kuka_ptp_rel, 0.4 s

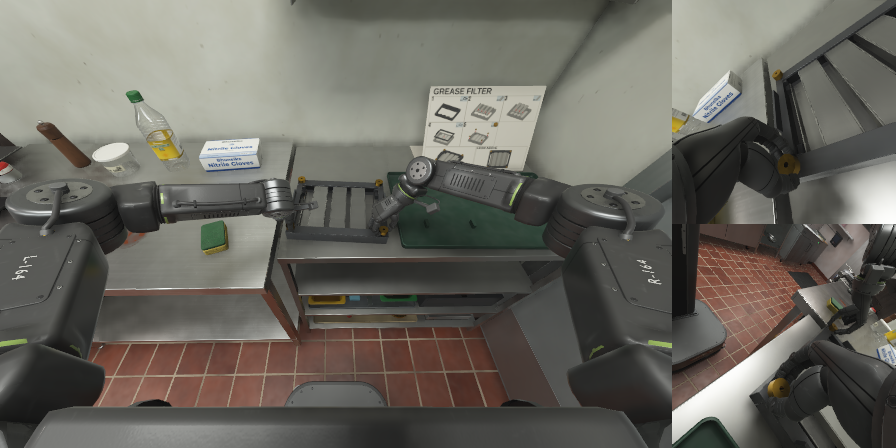R joints 82 36 -101 76 119 -62 -75, 536 -140 54, 2 -10 -99, -22 97 -11, 22, tips 13 21 105, 19 56 105, 5 56 105, -8 34 54, -18 33 49. L joints 84 36 -106 100 49 -71 94, 554 136 55, -10 -4 -99, -95 -29 11, 21, tips 11 -22 104, 20 -55 105, 5 -56 105, -8 -34 54, -18 -33 49. Torso joints 790. Base. Head 0 50. Camera 132 -1 575, 63 0 -77, 0 -100 0

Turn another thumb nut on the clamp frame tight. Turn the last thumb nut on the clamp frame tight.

R: PTP_REL {A1 3.43, A2 5.34, A3 -5.69, A4 11.02, A5 -9.09, A6 16.85, A7 32.54}
R: GRIP(5.6)
R: SET_thumb({thumb_x -0.1, thumb_y 3.8, thumb_z -0.7})
R: SET_index({index_x 0.4, index_y -3.4, index_z -0.2})
R: SET_middle({middle_x -0.2, middle_y -2.1, middle_z -0.5})
R: SET_ring({ring_x 0.1, ring_y 0.0, ring_z -2.2})
R: SET_little({little_x 0.6, little_y 0.1, little_z -2.6})
L: PTP_REL {A1 2.26, A2 4.46, A3 -3.08, A4 0.29, A5 4.05, A6 17.52, A7 -26.84}
L: GRIP(5.2)
L: SET_thumb({thumb_x 0.8, thumb_y -2.6, thumb_z -0.4})
L: SET_index({index_x -0.3, index_y 2.0, index_z 0.0})
L: SET_middle({middle_x 0.0, middle_y 1.4, middle_z -0.7})
L: SET_ring({ring_x 0.0, ring_y 0.0, ring_z -2.3})
L: SET_little({little_x 0.0, little_y 0.0, little_z -2.3})
